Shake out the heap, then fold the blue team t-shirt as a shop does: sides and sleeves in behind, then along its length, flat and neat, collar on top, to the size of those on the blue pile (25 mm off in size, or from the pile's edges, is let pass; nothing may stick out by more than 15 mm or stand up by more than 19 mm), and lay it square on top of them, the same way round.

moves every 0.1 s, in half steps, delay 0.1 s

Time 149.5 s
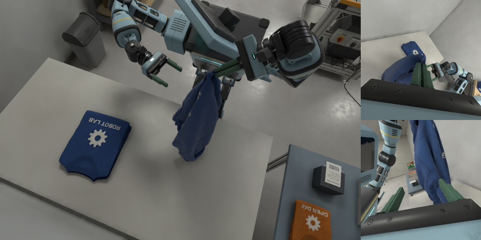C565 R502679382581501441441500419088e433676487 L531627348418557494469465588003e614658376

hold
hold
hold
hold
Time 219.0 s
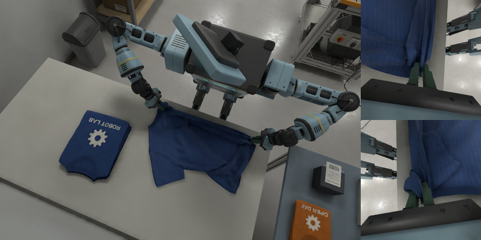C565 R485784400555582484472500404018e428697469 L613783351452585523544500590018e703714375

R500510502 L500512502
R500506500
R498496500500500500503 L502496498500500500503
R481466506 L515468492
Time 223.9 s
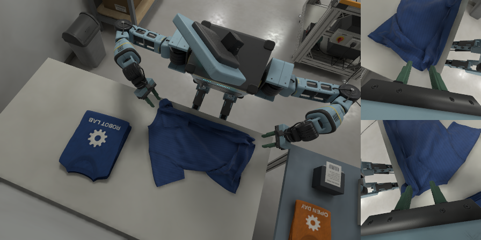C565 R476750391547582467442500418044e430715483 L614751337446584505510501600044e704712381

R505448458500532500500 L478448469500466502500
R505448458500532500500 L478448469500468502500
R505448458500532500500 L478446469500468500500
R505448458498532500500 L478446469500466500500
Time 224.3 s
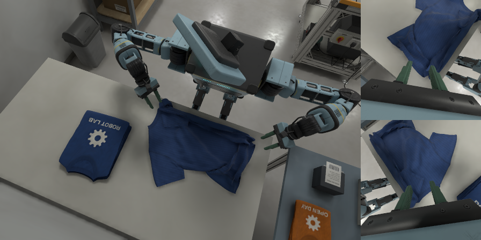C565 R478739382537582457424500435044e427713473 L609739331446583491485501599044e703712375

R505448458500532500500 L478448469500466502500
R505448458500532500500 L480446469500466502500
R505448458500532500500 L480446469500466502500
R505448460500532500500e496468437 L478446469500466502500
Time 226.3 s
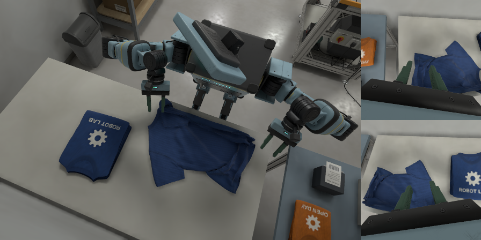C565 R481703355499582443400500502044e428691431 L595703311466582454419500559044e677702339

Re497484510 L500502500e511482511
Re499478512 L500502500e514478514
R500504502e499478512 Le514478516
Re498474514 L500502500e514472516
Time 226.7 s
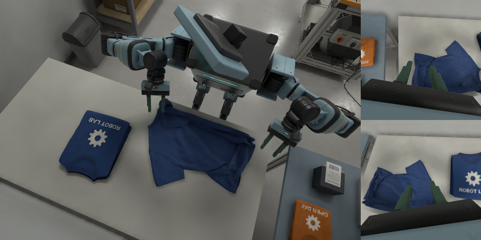C565 R481704355499582443400500502044e427687433 L595704310466582454419500559044e680698341

R500504500e500472514 Le516470518
Re500472514 L500504500e514468520
Re502468514 Le514466520
Re502466514 Le514464520
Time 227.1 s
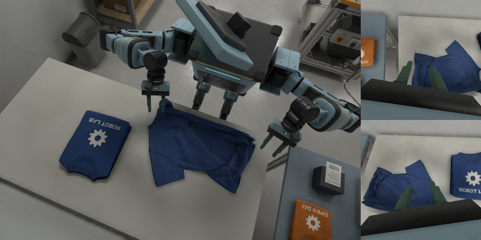C565 R481704355499582443400500502044e427682436 L595704310466582454419500559044e683692345

Re503474512 Le510472517
Re504472513 Le508470517
Re506466515 Le510464519
R500502502e506470515 Le508468517
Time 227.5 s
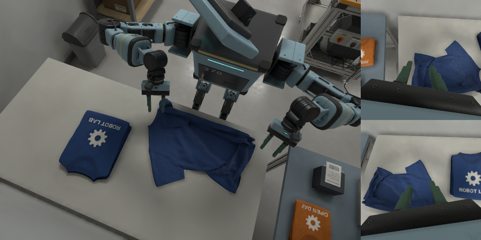C565 R481704355499582443400500502044e428675439 L595703310466582454419500559044e685685349

Re506474513 L502500502e506472517
Re508472513 L500498502e504472517
R502500500e510468515 L500498500e504468519
R500498500e512470516 Le502470518
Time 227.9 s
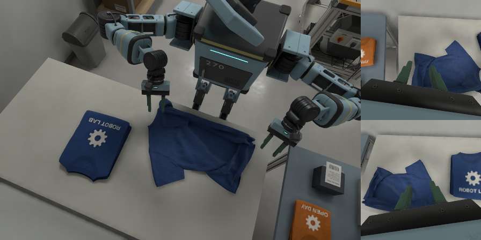C565 R481704355499582443400500502044e429669442 L595704311466582454419500559044e686678352

R500498502e508480513 L500500500
Re505490507 L500500502
R500500500
L500496500
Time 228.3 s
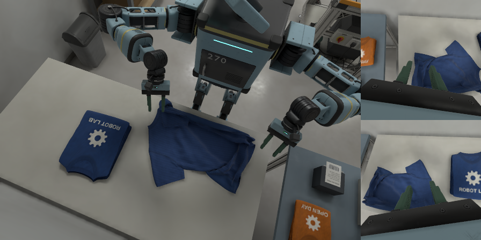C565 R481704355499582443400500502044e431664445 L595704311466582454419500559044e687673355

R500496500
hold
hold
R500500504500498500500 L502500502500502500500
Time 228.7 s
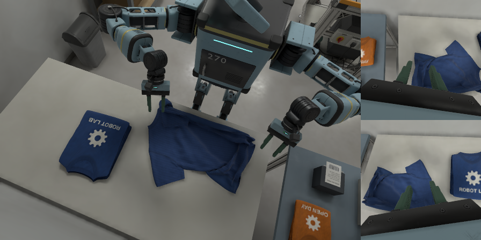C565 R481704355499582443400500502044e431664445 L595704310466582454419500559044e687673355

R500518520500488502500 L508520515500514498500
R499538538502476502500 L517542528500526498500
R500546548502472500500 L522552535500530496500
R500544548502470500497 L524552535500530496500
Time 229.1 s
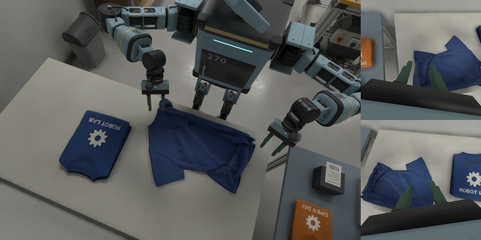C565 R481708359503583444400499493044e430666450 L597709313463583458426501567044e690675359

R498546548502470502500 L522552533500532496500
R498548548504470502500 L522554533502532496500
R498548548504470500500 L522552533502530496500
R498546546502470500500 L524552535500530496497
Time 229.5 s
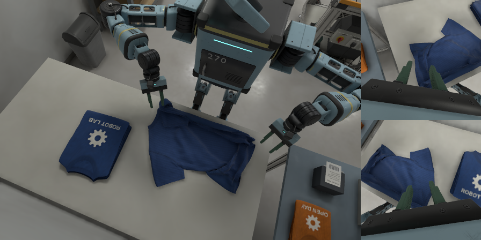C565 R480718370514584447404498471041e429672462 L602720321457584468443502582044e697677367

R498546548502472500500 L524554535500532496500
R498546548504472500500 L522554535502532496500
R498548548504470502500 L522554533502532496500
R498548548502470502500 L524552533500532496500
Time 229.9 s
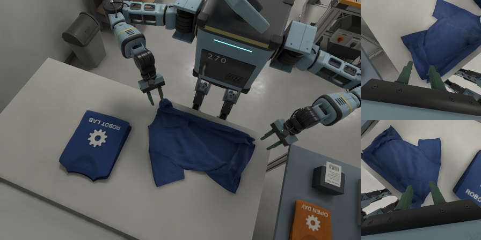C565 R480729380525585453413498451041e429676473 L607732328453586480464503593041e701678373

R498548550502470502500 L524554533500532496500
R498548550502470502500 L526554535500530496500
R498548548504470500500 L524554535500530496500
R496546550504470500497 L524554533502532496500
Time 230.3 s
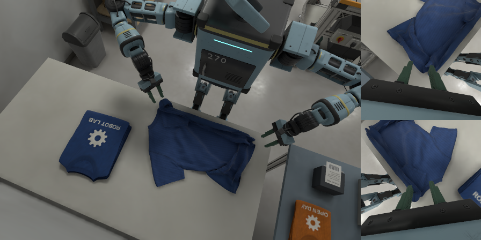C565 R480739391533586461426498433041e431678481 L612744336453588491487503599041e703678377

R494546550502470502500 L526554533503532494500
R496548548502470502500 L526552533501532494500
R496548550504472502500 L526554535500532496500
R496546550504472502500 L524554533500532496497
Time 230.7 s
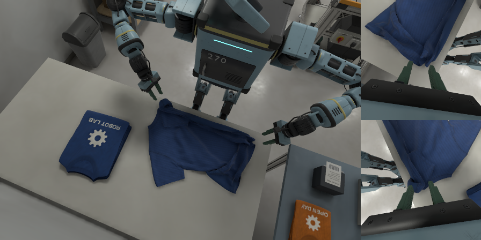C565 R479750401540587471443499418038e432679486 L618756343455589503511502599041e704679378

R496548550504470502500 L526554533500532496500
R496544546502472500500 L524548531500528496500
R496528530502482500500 L516532520502518496500
hold
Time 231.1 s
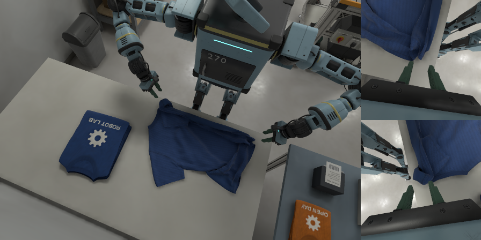C565 R478760412544588482461500408038e433679489 L623767350460590514533501594038e703681377

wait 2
L500500500
hold
R500500500
hold
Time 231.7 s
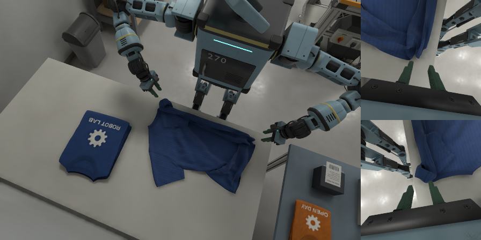C565 R478761413544588483464500407038e433679489 L623769351461591516536499593038e703682377

hold
R498504502507512491500 L498504500
R496508503516522484500 L498508500500502500500
R496510503519526480500 L496508500
R496508501519526480500 L496508500500502500497
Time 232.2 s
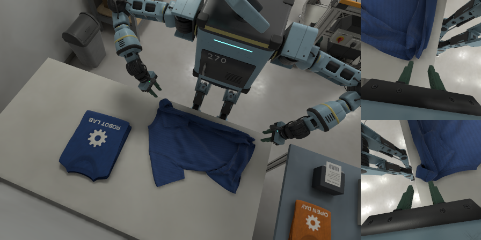C565 R477762414549586485455510411038e433680488 L623770351461591516537499593038e703682376

R496508501519526480500 L496510500
R496508503519526478500 L496510500500502500500
R496508503519526478500 L498510500
R496508501521526480497 L498508502500502500500
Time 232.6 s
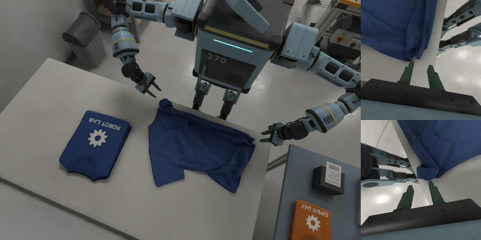C565 R476764414560579486442530425038e432680487 L622772351461591516538499592035e702683375

R496508501521526480500 L498508502
R496508501519526480500 L496510500500502500497
R496508501519526480500 L496510500
R494508501519526480500 L496508500500502500500
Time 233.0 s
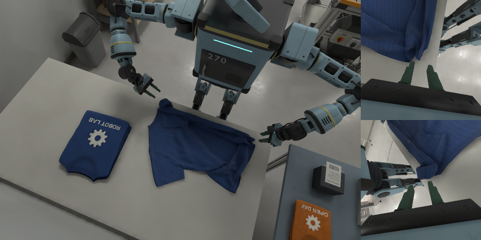C565 R475766414568571484435550443035e432681485 L622774351462591517539499592032e701684374

R494508501519524480500 L498508500
R494508501519524480500 L496510500500502500500
R494506501519526478500 L496510500500504500500e493500489
R494508501519528478500 L496508500498504500497
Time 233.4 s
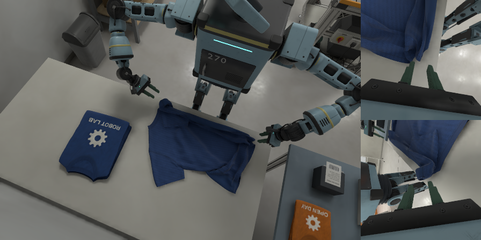C565 R474768415575563480435566463035e432682484 L621776351462591518541499591032e700686372

R494508499519526480500 L496508500
R494508499521526480500 L498510502
R494506499519526480500 L498510500500502500500
R494508499519526480497e497502490 L496508500
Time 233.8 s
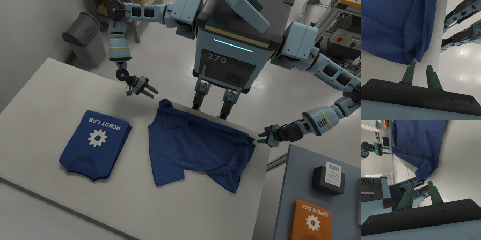C565 R472769414580554473442580487035e432684483 L620778351462591518542500591029e699686371

R492508499519526480500 L496508500
R492506497519526480500 L496510500500502502497
R494508501521526480500 L496510500
R494508499518524482500 L498508500500502500500
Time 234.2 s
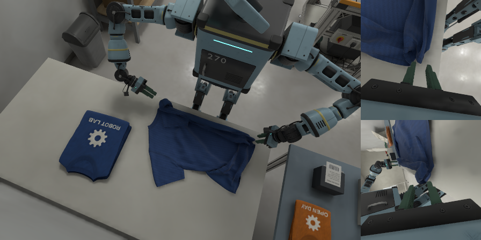C565 R471771414581546464454588509032e431685481 L619780351462591518544500590026e698687369

R494506499512514487500 L498504500
hold
R500500500500500500500
hold
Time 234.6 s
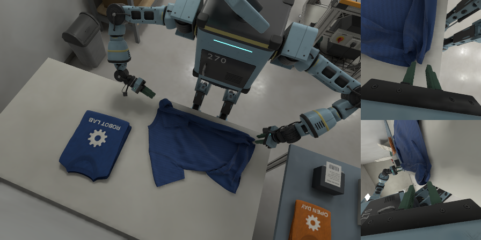C565 R470772414581542460462591519032e431686480 L619781351462591518544500590026e697688369

hold
hold
R515506494500500500504 L496506501
R532512488500500500508 L494512503500500500503
R540516487 L491516505
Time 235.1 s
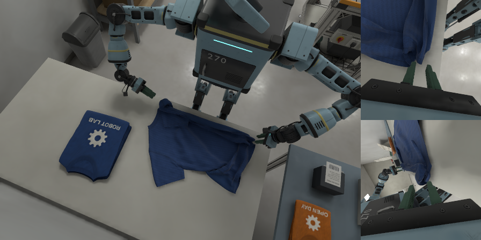C565 R471772414581542460462591519032e431686480 L619781351462591518544500590026e697688368

R538514487 L492514503
R536510486 L492514503
R536504486 L492514503
R536502486 L494514503
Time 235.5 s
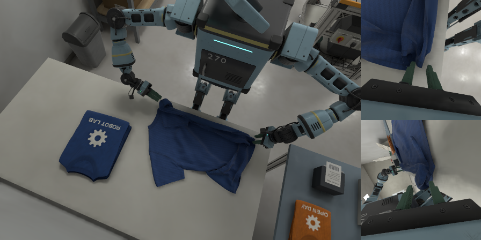C565 R480775411581542460462591519040e431688476 L617784352462591518544500590029e695690367

R536502486 L494512503
R521502491 L496508501
hold
hold
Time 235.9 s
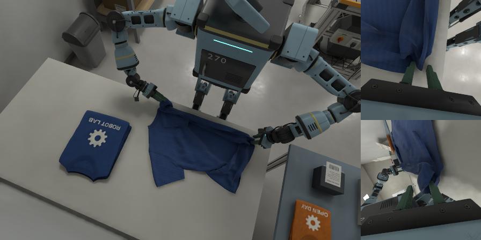C565 R486775408581542460462591519040e431690474 L615787352462591518544500590029e694692366

hold
hold
R498504500500500500490 L500500500500500500492
R498506500500500500480 L500498500500500500485
R500506502
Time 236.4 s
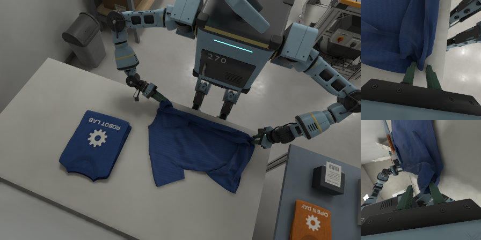C565 R486776408581542460462591519040e431690474 L615787352462591518544500590021e694692366

R500504502500500500484 L500500500500500500493
R498504500 L500500500
R498504500500500500495 L500500500500500500495
R498506500500500500495
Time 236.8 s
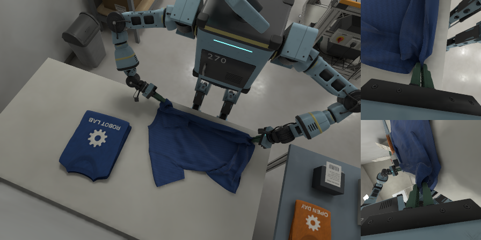C565 R486777408581542460462591519010e431691473 L616787352462591518544500590004e694692366

R498506502
hold
hold
hold
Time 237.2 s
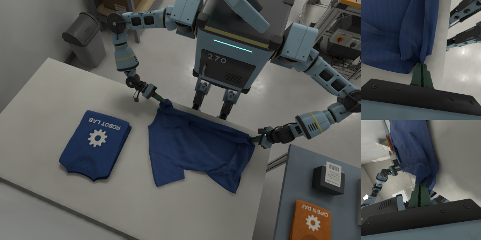C565 R485778408581542460462591519003e431691473 L615787352462591518544500590002e694692366

R500488498487496504500 L500482500502498502500
R499474496477490509500 L500466498503498504500
R499466496472488511500 L500460496503498504500
R499466496472488511500 L500460496503498504500
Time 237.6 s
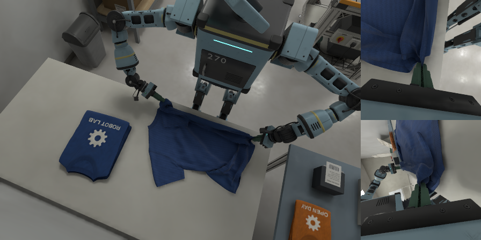C565 R485774408581542459457590507003e431690475 L616782352460590519543500590002e695690367

R499468496472488511500 L500460496501498506500
R499468496471486509500 L500460498501496506500
R500468496473486509500 L500460498503496506500
R500468496472488511500 L500462498503498504500
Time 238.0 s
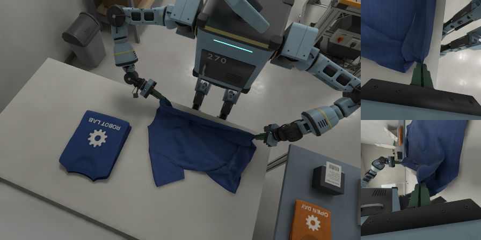C565 R485767407582539459451586484003e431687479 L616773352456588519541500591002e699686370

R499466496472488511500 L500460496503498504500
R499466496473488509500 L500460496503498506500
R499468496473488509500 L500462496503496506500
R498468498471488509500 L500460498501496504500
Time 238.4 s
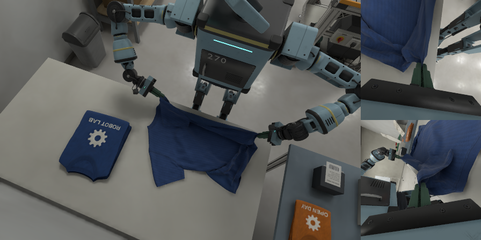C565 R485760406583537458447576463003e432685482 L616765351452585521539500592002e701683374

R498466498471488510500 L500460498501498504500
R498468498472488511500 L500460496503498506500
R499468496472488511500 L500462496503496506500
R499470496475488509500 L500464498503496504500
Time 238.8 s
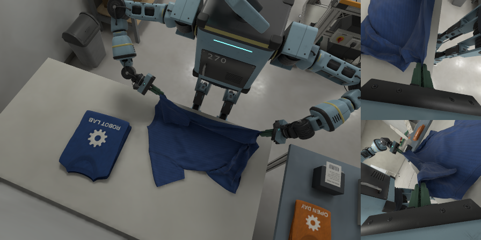C565 R484753406584535458446562443003e432683485 L616756350448583521537500593002e703680377

R500480498485492504500 L500476500
R500494500494498501500 L500492500
R500500500
hold
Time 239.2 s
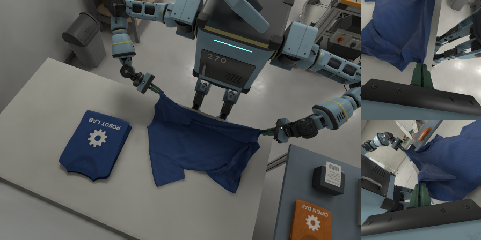C565 R484750405584534458446554435003e432681487 L616752350447582521536499593002e704679379

hold
hold
hold
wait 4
R494466481494500503500 L496466483500496504500
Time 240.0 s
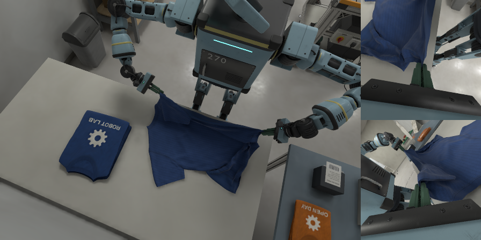C565 R484750405584534458446554435003e432682487 L616752350447582521536500593002e704679379

R488434464485498506500 L492430467501492506500
R485420458481498506500 L491416461501490506500
R485422458481498506500 L491418461503490506500
R485420456481500506500 L489418460503490506500
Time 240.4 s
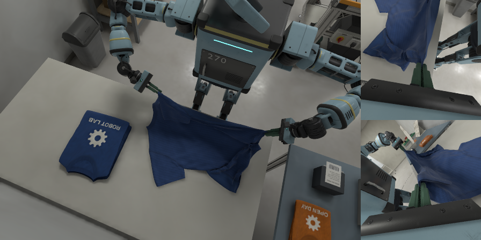C565 R482736398584533456445545429003e433680489 L614738343443580518531500595002e705677380

R485422456481500506500 L489418460501490506500
R485422456481498506500 L489418460501490506500
R485422458483498506500 L491418461501490506500
R485422458483500506500 L491418461501490508500
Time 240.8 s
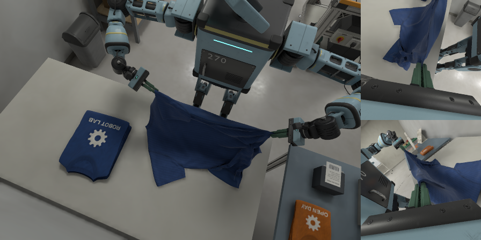C565 R479719389582531453444532423003e433678488 L612720335438577515524500597002e704676378

R485420456481500506500 L491418461501490508500
R485420456481498506500 L489418460503490506500
R485422458481498506500 L489418460503490506500e487488474
R485422458481500506500 L489420460501490506500e485486476
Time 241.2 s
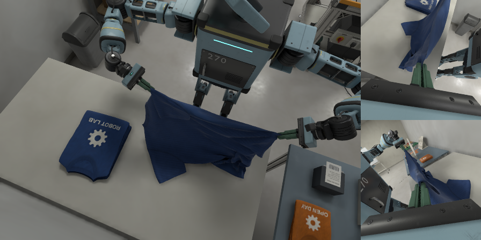C565 R476702380582528449444519420003e432677485 L610703327433573511517500599002e701676374

R487420458483500506500 L491414461499488508500
R488420466487502504500e493484473 L492416467501490508500
R491422473492504501500 L493418473501492508500
R493412475494506501500 L495414477499492508500
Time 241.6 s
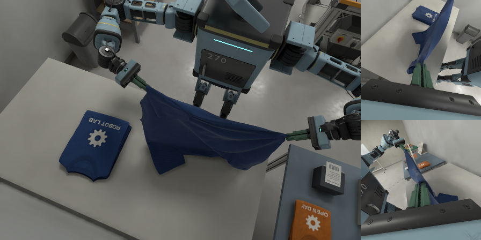C565 R473686372580526446443508418003e430676479 L608685319428569507509500600002e698673368

R495412477494506501500 L495412477499490508500
R494420479496506500500 L495416477501492508500
R493420477496506500500 L493416475501492508500e477474475
R493420477494506499500 L495416475499492508500
